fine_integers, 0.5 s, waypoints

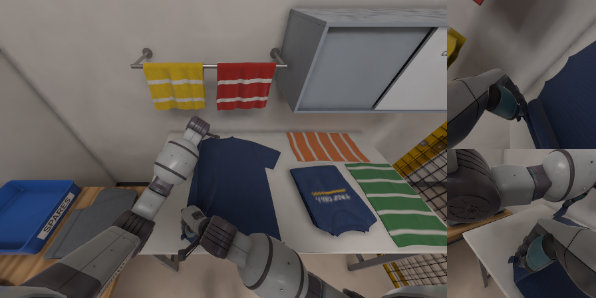R 324 144 86, -9 30 -95, 90 42 5, 0, tips 18 47 153, 30 60 154, 6 63 154. L 812 152 141, 18 31 -93, -98 4 -18, 0, tips 20 -51 154, 29 -68 156, 4 -61 155. Base. Head 0 46. Camera 117 0 764, 69 0 -72, 0 -100 0
32411,14440,8625,-15418,-24463,-3017,0,1770,4677,15331,3036,5973,15402,603,6331,15421,81205,15223,14120,-19644,19785,1340,0,1997,-5118,15366,2886,-6754,15581,392,-6074,15482,0,0,0,-17,8037

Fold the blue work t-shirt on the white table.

32410,14342,8625,-15396,-24479,-3002,35,2545,8098,13885,2774,3844,14417,680,5298,14883,81231,15027,14527,-19678,19593,1185,0,2523,-8618,13843,2876,-4251,14468,671,-4918,14851,0,-11,3,-35,8100
